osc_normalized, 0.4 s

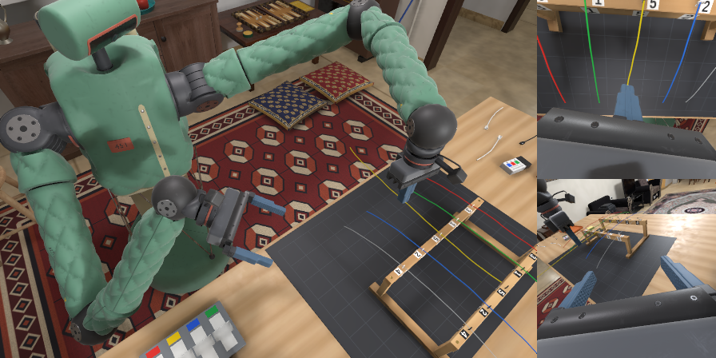R 678 199 1035, 62 72 -31, 76 -66 0, 110. L 703 548 976, 9 0 -100, -3 -100 0, 0. Camera 960 51 1586, -58 29 -76, 46 89 -1

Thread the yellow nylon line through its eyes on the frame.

[0.000, 0.000, 0.000, 0.000, 0.000, 0.000, -1.00, 0.071, 0.007, 0.003, 0.000, 0.000, 0.000, 1.00]
